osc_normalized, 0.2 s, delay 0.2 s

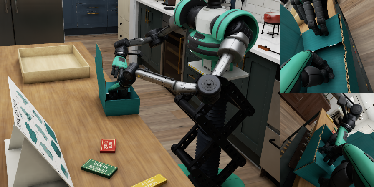R 462 -90 916, 30 21 -93, 12 96 26, 38, tips 15 21 124, 24 75 126, 6 73 125, -10 40 66, -21 39 60. L 492 37 863, -2 2 -100, -31 95 3, 0, tips 18 -64 115, 23 -42 121, 5 -41 118, -10 -43 57, -22 -42 51. Base. Camera 930 1478 1552, -32 -87 -39, -94 34 2

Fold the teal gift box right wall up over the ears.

[-0.001, -0.013, -0.043, -0.134, -0.066, -0.009, 0.25, 0.000, 0.000, 0.000, 0.001, -0.008, 0.000, 0.000, 0.000, 0.000, 0.000, 0.000, 0.000, 0.000, 0.000, 0.000, 0.000, 0.000, 0.000, 0.000, 0.000, 0.000, 1.00, -0.013, 0.050, 0.038, 0.010, -0.022, 0.010, -0.004, -0.025, 0.008, 0.000, -0.003, -0.009, -0.004, -0.009, -0.015, 0.000, 0.000, 0.000]
